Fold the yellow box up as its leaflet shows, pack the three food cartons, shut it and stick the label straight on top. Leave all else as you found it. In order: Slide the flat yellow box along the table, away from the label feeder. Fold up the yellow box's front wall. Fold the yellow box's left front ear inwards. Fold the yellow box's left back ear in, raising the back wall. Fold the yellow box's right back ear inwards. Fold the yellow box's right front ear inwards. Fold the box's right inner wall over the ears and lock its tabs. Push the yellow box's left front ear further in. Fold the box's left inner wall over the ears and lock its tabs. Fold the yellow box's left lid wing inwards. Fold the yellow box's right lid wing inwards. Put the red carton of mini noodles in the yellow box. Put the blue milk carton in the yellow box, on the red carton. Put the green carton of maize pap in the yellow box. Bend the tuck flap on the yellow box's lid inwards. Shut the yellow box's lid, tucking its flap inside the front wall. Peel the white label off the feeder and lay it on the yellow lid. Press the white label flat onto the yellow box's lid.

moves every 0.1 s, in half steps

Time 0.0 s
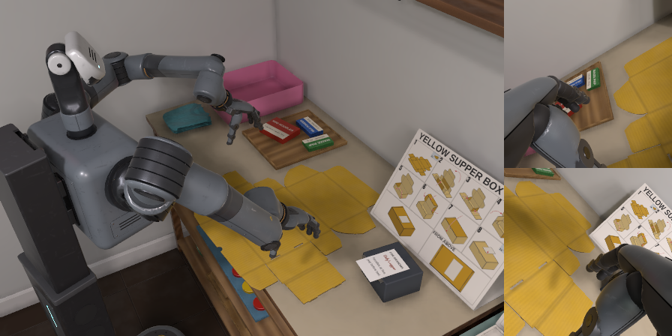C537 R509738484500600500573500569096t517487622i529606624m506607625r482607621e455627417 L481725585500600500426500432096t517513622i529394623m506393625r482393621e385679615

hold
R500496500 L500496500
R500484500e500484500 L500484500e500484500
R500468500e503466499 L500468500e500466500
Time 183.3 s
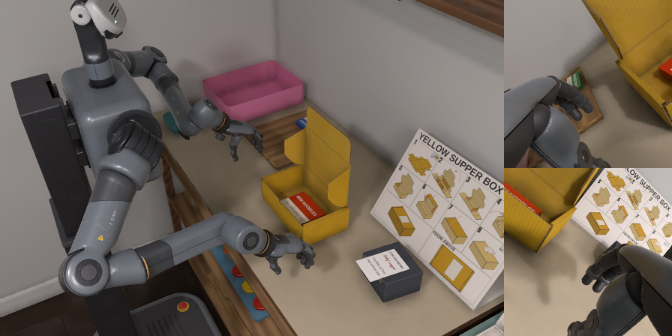C537 R509756481512599506589486544052t517512623i527581625m506581624r484581620e403701429 L482750597507600504411508454068t517496624i527411625m506411624r484411621e402695656

L557512581501500503500e486472515
L566510582499500502500e496474510
L566510582498498503500e502478508
L565508584e507482504
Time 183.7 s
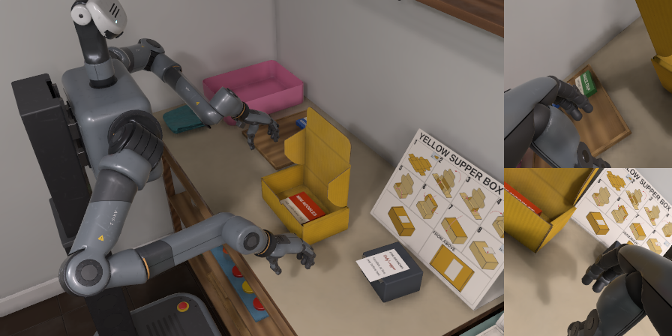C537 R509757481512599506589486544052t517512623i527581625m506581624r484581620e402701429 L494753613505600503411506454068t517496624i527411625m506411624r484411621e401689658

L564508581499500502500e512486500
L564508581e518488497
L564512581499500502500
L566510582
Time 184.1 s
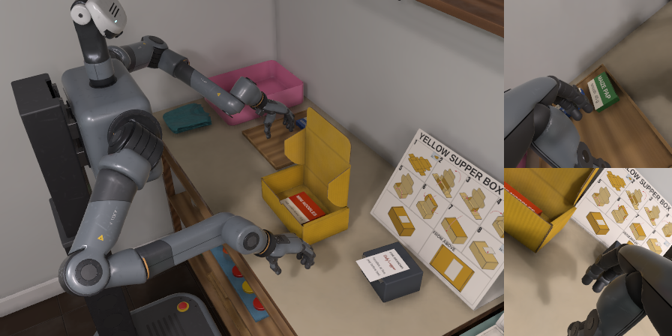C537 R509757481512599506589486544052t517512623i527581625m506581624r484581620e402701429 L510755634503600502411503454068t517496624i527411625m506411624r484411621e405686658

L564510581
L564510581499500502500
L564510581e548496481
L565510580e554498475
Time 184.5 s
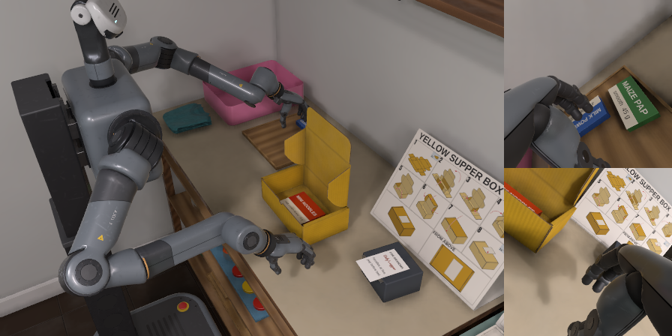C537 R509756481512599505589486544052t517512623i527581625m506581624r484581620e402701429 L524758652501600501411502454068t517496624i527411625m506411624r484411621e413686655

L565512580500498500500e559502467
L565512580499498502500
L554508568
L530504535
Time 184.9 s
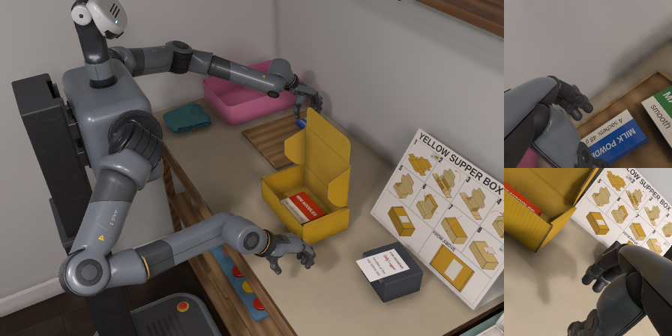C537 R510757481512599505589487544052t517512623i527581625m506581624r484581620e402701429 L537760668500600500411500453068t517496624i527411625m506411624r484411621e427686646

hold
hold
hold
hold
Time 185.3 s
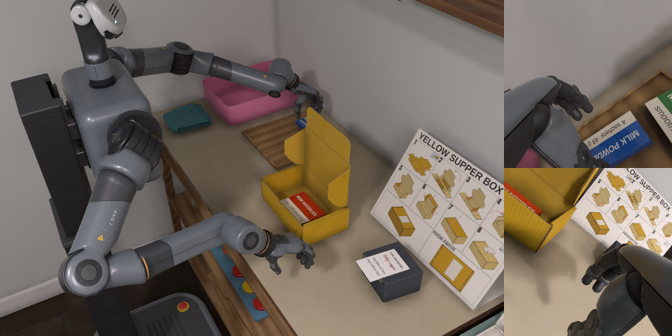C537 R509756481512599505589486544052t517512623i527581625m506581624r484581620e403701429 L537760668500600500412500453068t517496624i527411625m506411624r484411621e429687644

hold
L501502498
hold
hold
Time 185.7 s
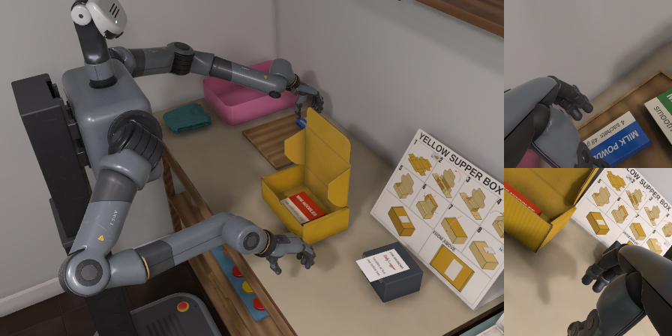C537 R509756481512599506589486544052t517512623i527581625m506581624r484581620e403701429 L537760668500600500412500453068t517496624i527411625m506411624r484411621e429687644

L503528495499502502500
L505552492499504502500
L504550493
L501536498
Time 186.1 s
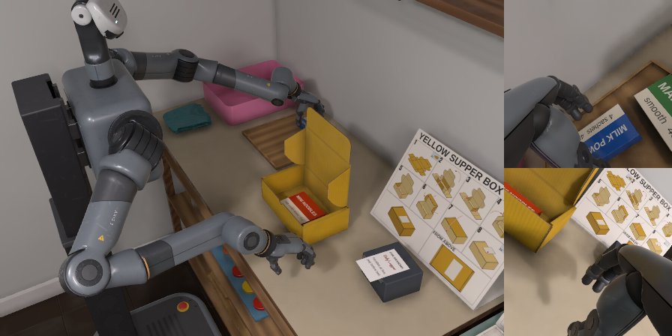C537 R510757481512599505589487544052t517512623i527581625m506581624r484581620e403701429 L538768667499600500411499455068t517496624i527411625m506411624r484411621e432691640

L500528500
L500524500
L500516500
hold
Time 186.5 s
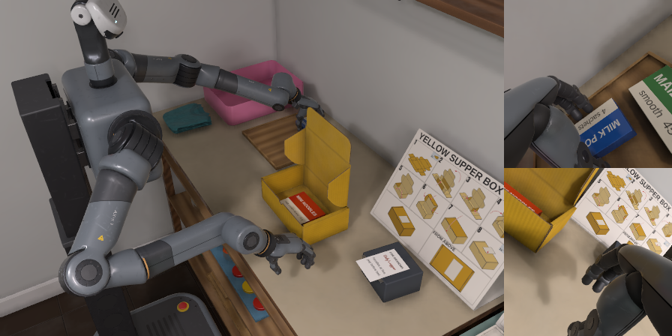C537 R509757481512599505589487544052t517512623i527581625m506581624r484581620e402701429 L538774666500600500411500455068t517496624i527411625m506411624r484411621e434694636

hold
hold
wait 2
L499498502
hold
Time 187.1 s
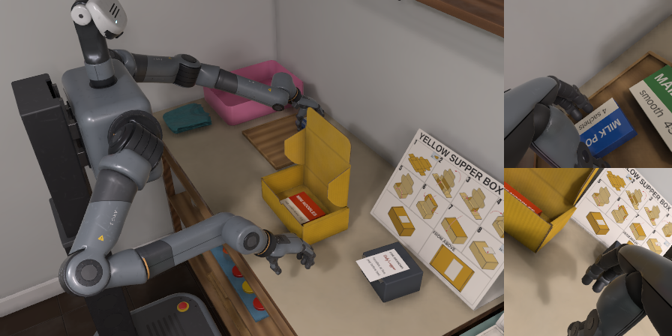C537 R509757481512599506589487544052t517512623i527581625m506581624r484581620e403701429 L538774667500600500411500455068t517496624i527411625m506411624r484411621e433694636

hold
hold
Lt500495500i499506500m500506500r501506500
Lt500489500i499511500m500511500r501511500
Lt500488500i499512500m500512500r501512500
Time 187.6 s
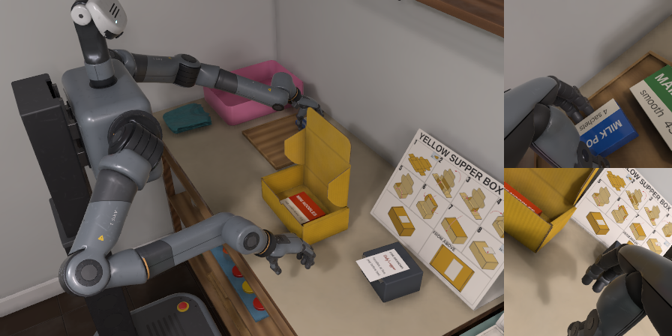C537 R509757481512599506589487544052t517512623i527581625m506581624r484581620e403701429 L538773667500600500411500455054t517489624i527419625m506419625r484419621e433694636

Lt500499500i500501500m500501500r500505500
Lt500495500i500501500m500499500r500501500
Lt501488499i500504499m500500499r500501500
Lt501484498i499507499m500503499r500502500
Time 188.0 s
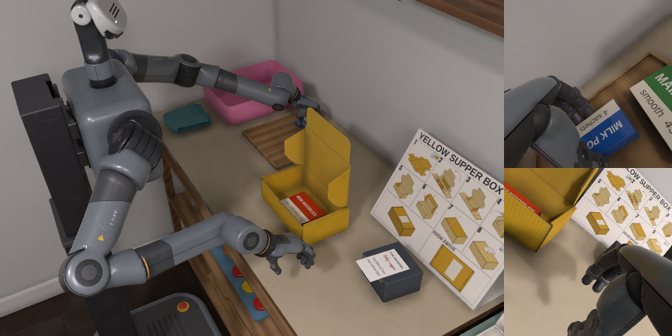C537 R509756481512599506589487544052t517512623i527581625m506581624r484581620e403701429 L538773667500600500411500455051t517487624i527420625m506419624r484420621e433694636

Li499507499
Lt500484498i499511499m500506499r500503499
hold
L498488499
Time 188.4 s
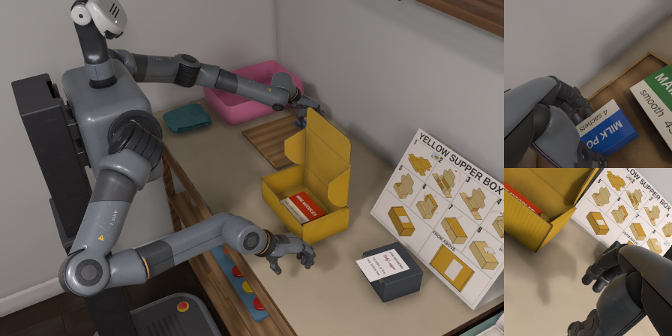C537 R509757481512599506589487544052t517512623i527581625m506581624r484581620e403701429 L538773667499600500411500455050t517487624i526421625m506420624r485421621e433694636

L499466497i499510499r500503500
L501438498
L500412500498498499500e480450542
L484420480
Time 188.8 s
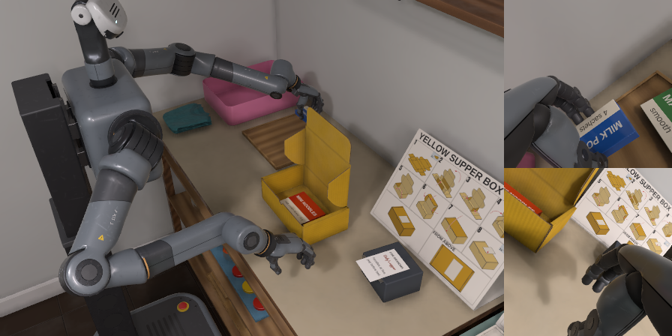C537 R509756481512599505589487544052t517512623i527581625m506581624r484581620e403701429 L538758666500600500411500454050t517487624i526421625m506420624r485421621e430687643

L456454446501500498500
L437482424
L431490418
L432492417500500500500
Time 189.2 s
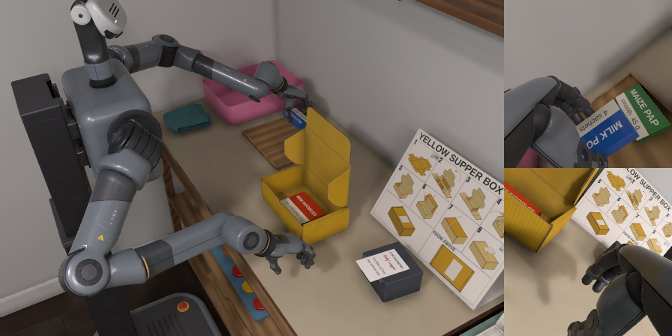C537 R509756481512599506589487544052t517512623i527581625m506581624r484581620e403701429 L524754650502600501411502454050t517487624i526421625m506420624r485421621e416684654

L433492415501500498500e454494523
L433492415
L432492417
L432492417498502499500
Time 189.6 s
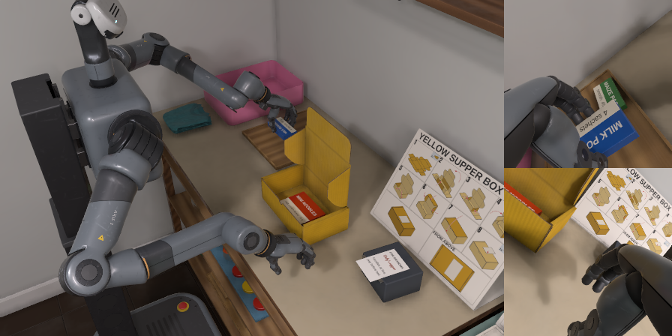C537 R509757481512599506589487544052t517512623i527581625m506581624r484581620e403701429 L510751632504600502411504454050t517487624i526421625m506420624r485421621e406684658

L432492417
L432492417500500500500e483504504
L433490415e493506500
L433492415502500501500e496510500
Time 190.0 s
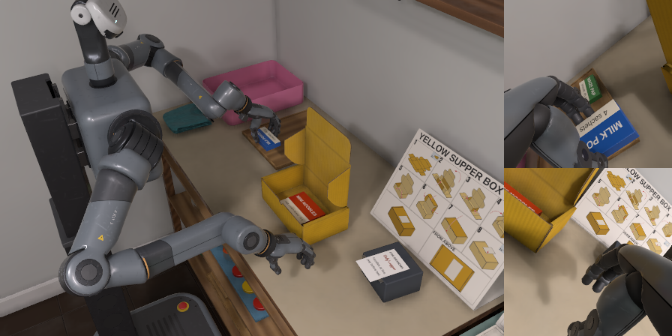C537 R509757481512599506589487544052t517512623i527581625m506581624r484581620e403701429 L495749613505600502411506454050t517487624i526421625m506420624r485421621e401685659

L431492415501500498500
L441492415
L460494413
L491496409
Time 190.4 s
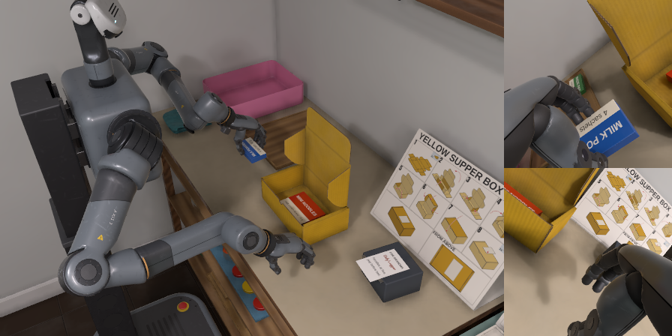C537 R509756481512599505589486544052t517512623i527581625m506581624r484581620e403701429 L484747595507600503412507454050t517487624i526421625m506420624r485421621e404691657

L524500406e583532451
L546500406e594528439
L551500405e588526428
L550500406e580522423
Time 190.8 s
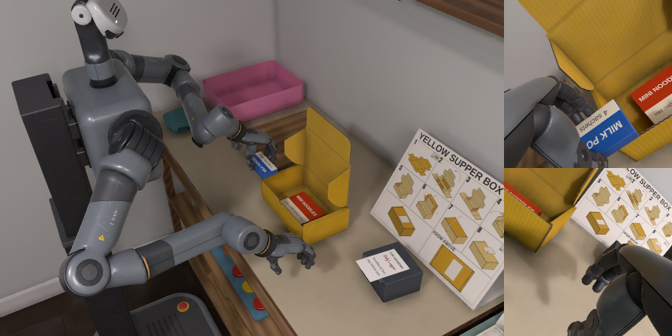C537 R510756481512599505589487544052t517512623i527581625m506581624r484581620e402701429 L494747574506600503411506454050t517487624i526421625m506420624r485421621e423698644

L550500406e574514421
L558502416e565508420
L574506436498502503500t502484498m500505500e553500427
L588510452496502507500e547494430
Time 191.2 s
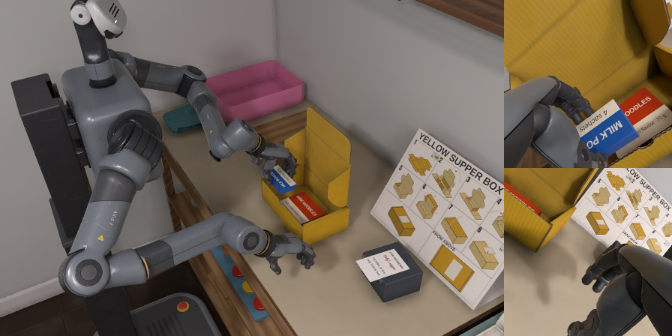C537 R509756481512599505589487544052t517512623i527581625m506581624r484581620e402701429 L506748558504600503411505454050t517487624i526421625m506420624r485421621e438700626

L596512461494500506500e544488431
L575510475495500504500
L535504489
L507500500498500499500
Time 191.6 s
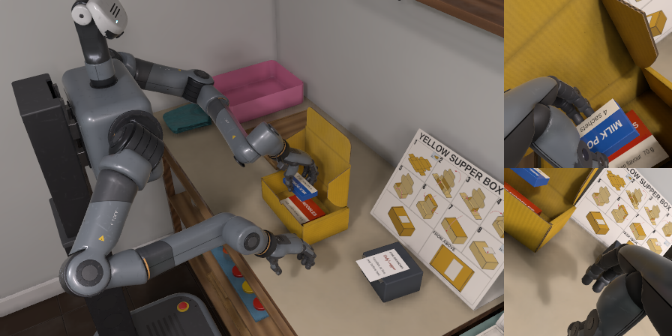C537 R510757481512599506589487544052t517512623i527581625m506581624r484581620e402701429 L521750552500600500411500454050t517487624i526421625m506420625r485421621e445698615

hold
hold
hold
hold
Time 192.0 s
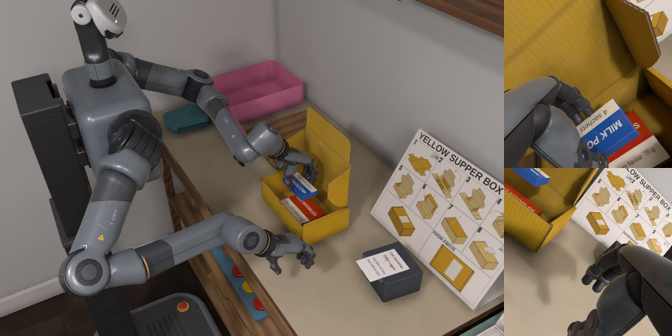C537 R509757481512599505589487544052t517512623i527581625m506581624r484581620e403701429 L521750552500600500411500454050t517487624i526421625m506420625r485421621e444698615

L502500501
L502500501
L500500500
hold
hold
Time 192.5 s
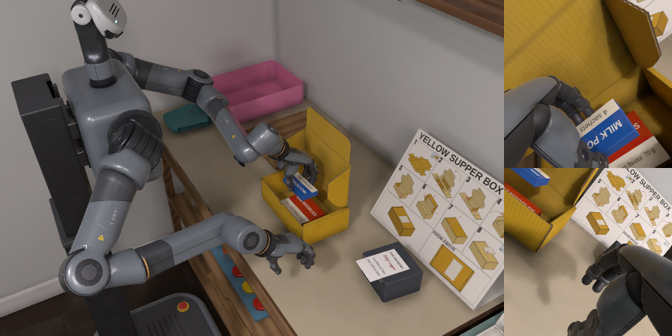C537 R509756481512599505589487544052t517512623i527581625m506581624r484581620e403701429 L521750552500600500411500454050t517487624i526421625m506420625r485421621e444698615

L506522499
L513546499
L509560501
L502564501
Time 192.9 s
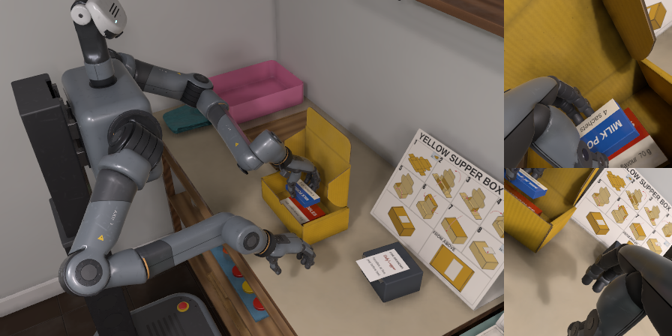C537 R509757481512599505589487544052t517512623i527581625m506581624r484581620e403701429 L523759552500600500411500454050t517487624i526421625m506420625r485421621e444701612

L500552500
L499538502e498508492
L500528500
L500522500
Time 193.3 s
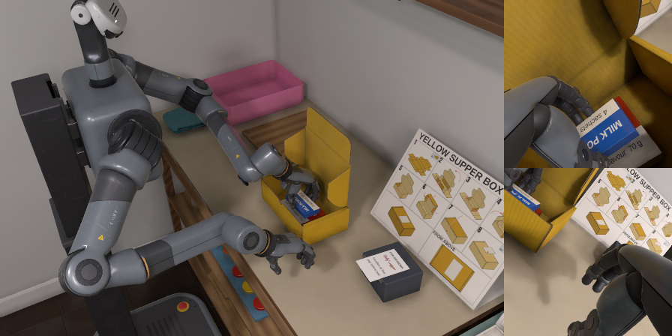C537 R509756481512599505589487544052t517512623i527581625m506581624r484581620e402701429 L523768552500600500411500454050t517487624i526421625m506420625r485421621e443703610

L500512500
hold
L499508502
hold
L502500501500500500500
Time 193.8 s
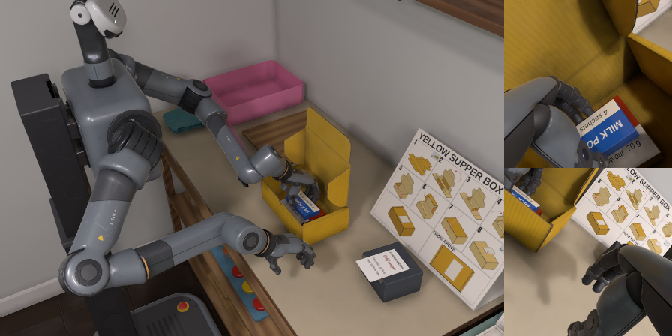C537 R509756481512599506589486544052t517512623i527581625m506581624r484581620e403701429 L523769552501600500411501454050t517487624i526421625m506421625r485421621e443704610

Lt500484498m500505499
hold
L500502500
L500500500
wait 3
Li500509499
Lt500493500i500504500m500502500r500501500
Lt500501500i500499500m500499500r500499500
hold
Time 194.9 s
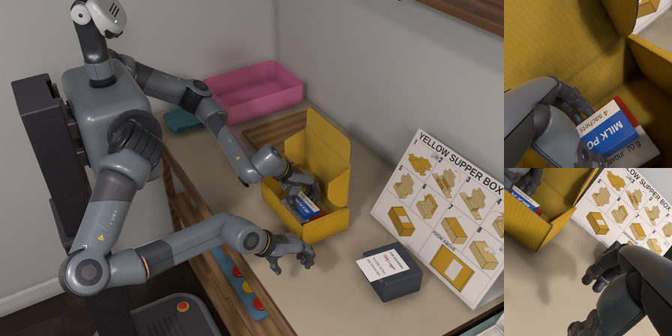C537 R509756481512599506589487544052t517512623i527581625m506581624r484581620e403701429 L523769552501600500411501454053t517489624i527420625m506420625r485421621e443704610

Lt500501500i500498500m500498500r500498500
Lt500501500i500498500m500498500r500497500
Lt500503500i500497500m500497500r500496500
Lt500504500i500496500m500495500r500495500
Lt500503500m500496500
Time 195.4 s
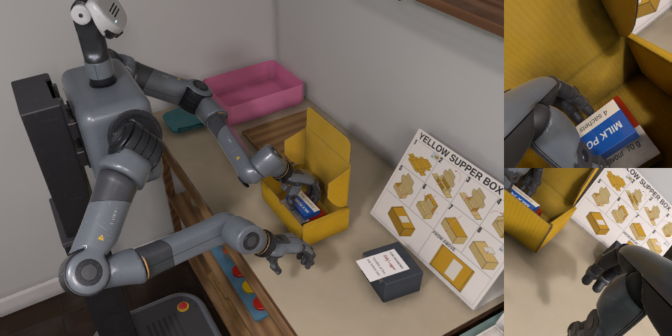C537 R509756481512599506589487544052t517512623i527581625m506581624r484581620e402701429 L523769552501600500411501454060t517492624i527416625m506415625r484416621e443704610

Lt500501500
Li500499500r500499500
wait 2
L499494502
L497484501499500502500
L497474501
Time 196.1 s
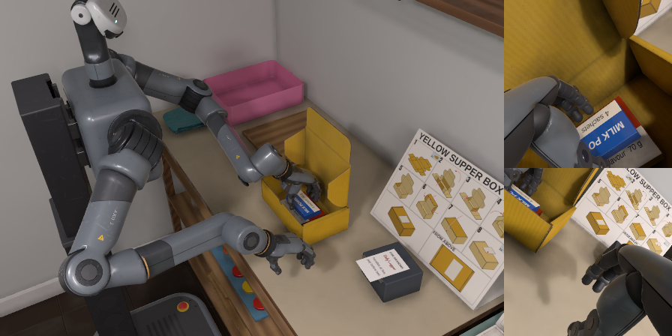C537 R509757481512599506589487544052t517512623i527581625m506581624r484581620e403701429 L523767552500600500411500454062t517493624i527415625m506414625r484414621e443703610

L497468501
L500474500
hold
L500498500
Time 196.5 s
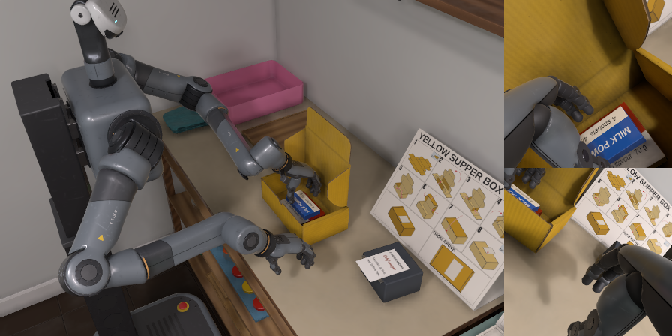C537 R509756481512599506589486544052t517512623i527581625m506581624r484581620e403701429 L523762552500600500411500454062t517493624i527415625m506414625r484414621e443702612

hold
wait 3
L498498499
hold
hold
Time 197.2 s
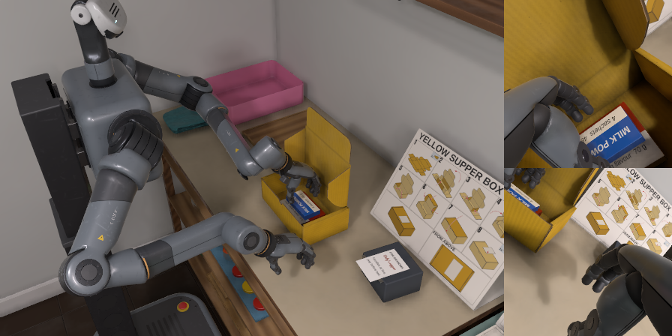C537 R509757481512599506589487544052t517512623i527581625m506581624r484581620e403701429 L523762552500600500411500454062t517493624i527415625m506414625r484414621e443702612

L499494502i500499500m500499500r500499500
L495462504502500497500t500506500i501493500m500494500r499493500
L485434505504500493500t500512500i501488500m500488500r499488500e504478524
L450446508504500493500t500516499i501487500m500484500r499484500e491488540
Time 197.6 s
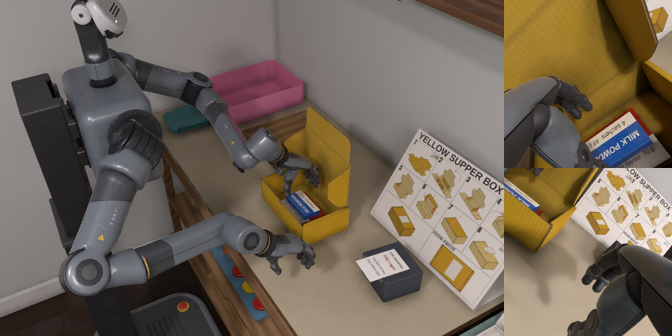C537 R510757481512599506589487544052t517512623i527581625m506581624r484581620e403701429 L521754553503600501411503454074t517498624i528408625m506408625r483408621e443700615

L414474512503500495500t500517497i502484497m500483498r498483499e475506550
L397488513503500495500t500513496i501487496m500486497r499486498e466516550
L397492517505500496500e464516546
L411494536e459508552
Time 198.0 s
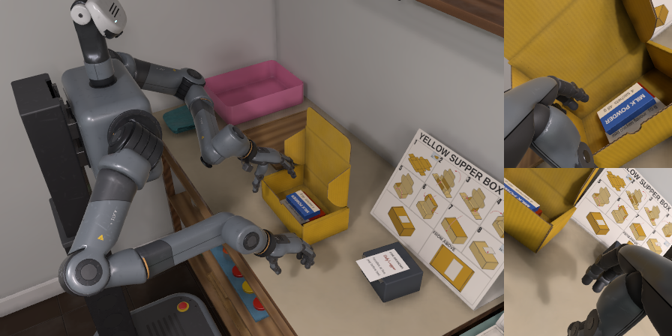C537 R509756481512599506589487544052t517512623i527581625m506581624r484581620e403701429 L499749557508600504411509455096t517516620i529390621m506389622r482389619e437702626

L428498556e452500564
L442500577500500500500e441492574
L447502590e431484579
L451502595e424474578
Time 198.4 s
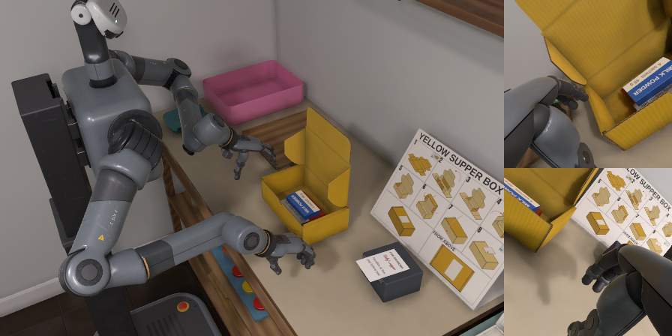C537 R509757481512599506589486544052t517512623i527581625m506581624r484581620e403701429 L486749574509600504411510455096t516517620i530390621m506389622r482389619e423700642

L454502594e420468570
L462502590e420466558
L480504584501500503500e428462549
L523506576e460466529
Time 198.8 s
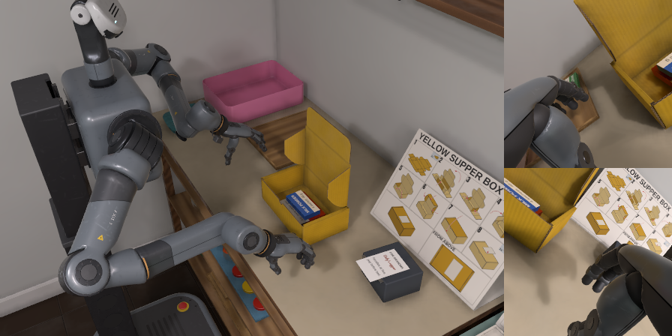C537 R509756481512599506589486544052t517512623i527581625m506581624r484581620e403701429 L480750593508600504411509455096t516517620i530390621m506389622r482389619e406692655

L564510567500502504500e492474512
L583514563500504504500e512478503
L584512561499504502500e517482499
L583510563499502502500e521488497
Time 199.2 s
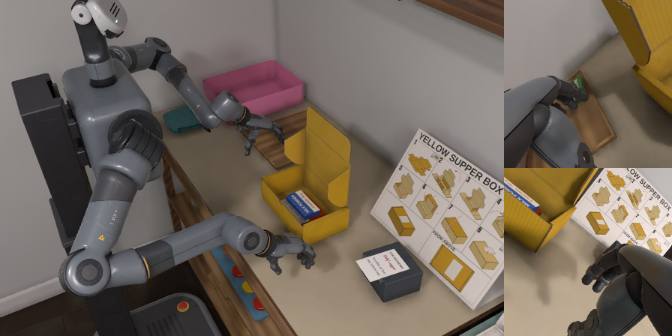C537 R510757481512599506589487544052t517512623i527581625m506581624r484581620e402701429 L498753607505600503410506457096t516517620i530390621m506389622r482389619e407687657

L583510563499502502500e526492493
L583512560497504501500e528494489
L584512561499504502500e533496485
L584512561499502502500e541498481
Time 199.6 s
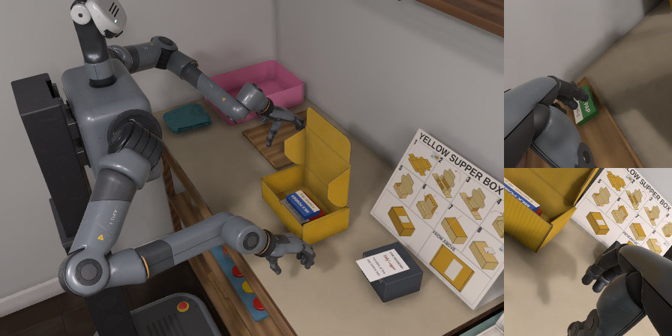C537 R509757481512599505589486544052t517512623i527581625m506581624r484581620e402701429 L516756621502600502409503459096t516517620i530390621m506389622r482389619e413686655

L583512560499502502500e543498477
L582512562500504500500e546500472
L582512562500504500500e550502466
L582512562499502502500e558504457
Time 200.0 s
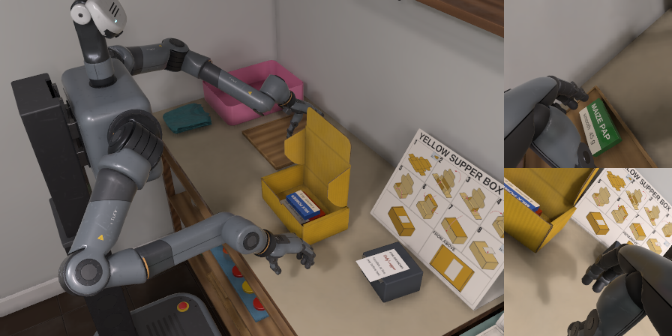C537 R509756481512599505589486544052t517512623i527581625m506581624r484581620e402701429 L534758635500600501408501462096t516517620i530390621m506389622r482389619e424685649

L578512557499502502500e561504449
L550508534
hold
L501498498
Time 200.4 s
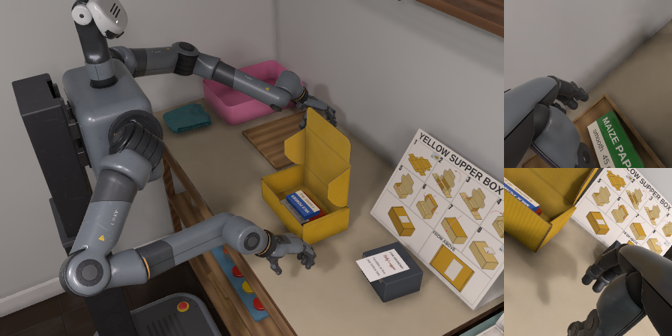C537 R510757481512599506589487544052t517512623i527581625m506581624r484581620e402701429 L542760641500600500407500463096t516517620i530390621m506389622r482388619e432686641

hold
hold
Le495520497
L501502498e488536492
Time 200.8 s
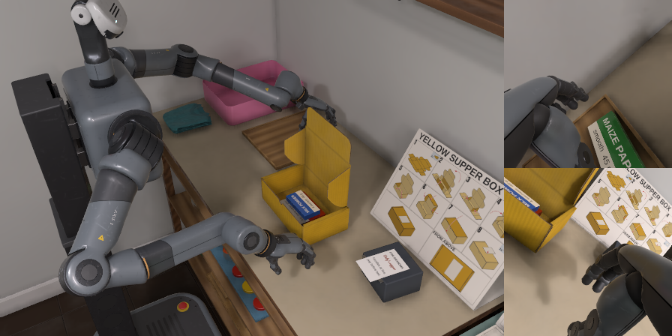C537 R510757481512599506589487544052t517512623i527581625m506581624r484581620e403701429 L542760641500600500407500462096t516517620i530390621m506389622r482388619e432688641

Le489544488
Le491544485
Le492542483
L500502500e494540480
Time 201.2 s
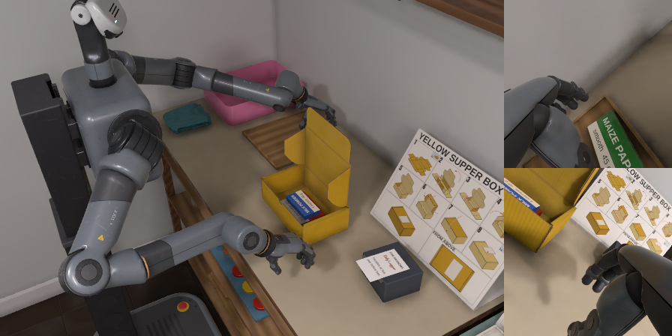C537 R509756481512599506589486544052t517512623i527581625m506581624r484581620e403701429 L542760641500600500407500462096t516517620i530390621m506389622r482388619e430697638

Le493538477
hold
L498500499e498512492
hold
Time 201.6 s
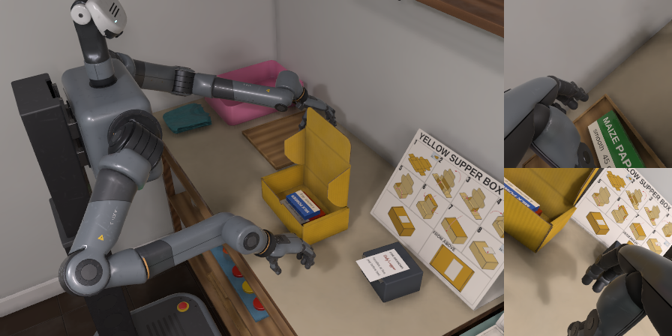C537 R509756481512599506589487544052t517512623i527581625m506581624r484581620e403701429 L542760641500600500407500462096t516517620i530390621m506389622r482388619e429702635

hold
hold
L504528493500502500500
L507554485500504500500
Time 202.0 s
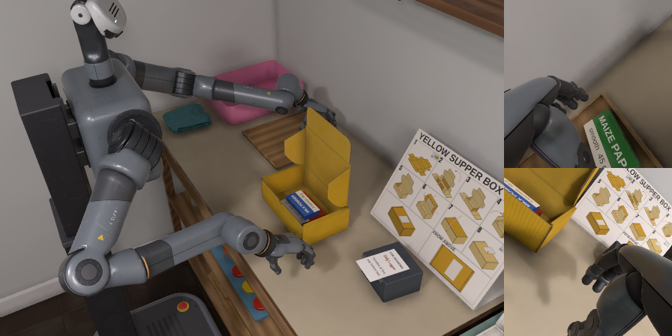C537 R509756481512599505589486544052t517512623i527581625m506581624r484581620e403701429 L543764640500600500407500463096t516517620i530390621m506389622r482388619e430703633

L505550489
L502534497
L500528500
L499526502
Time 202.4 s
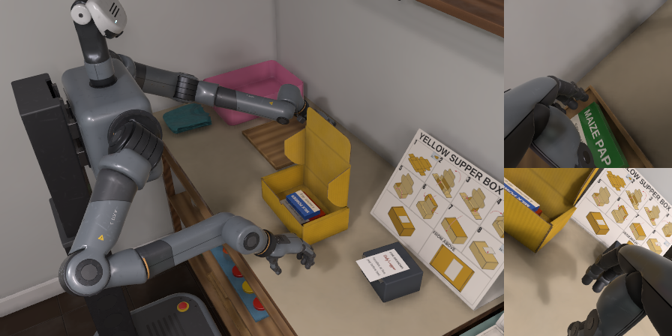C537 R509756481512599506589486544052t517512623i527581625m506581624r484581620e403701429 L543772639500600500407500464096t516517620i530390621m506389622r482388619e432706629

L500516500
L500506500
hold
hold
Lt500497502i500502502m500502502r500505502
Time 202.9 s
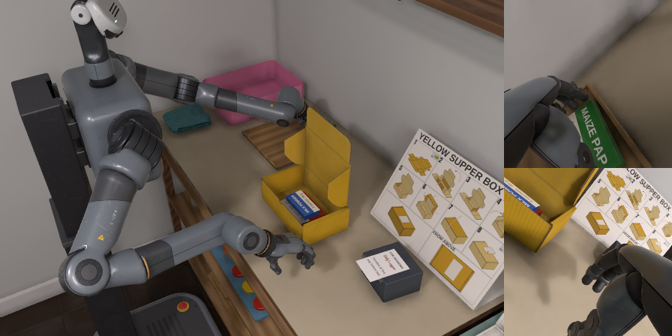C537 R509756481512599506589486544052t517512623i527581625m506581624r484581620e403701429 L543774639500600500407500464096t516517620i530390621m506389622r482389619e432706628

Lt500492504i499507504m500508503r501510502
Lt500488503i499512503m500512502r501513501
Lt500497501i500502501m500501500r500504500
Lt500491502i500505501m500503500r500501500
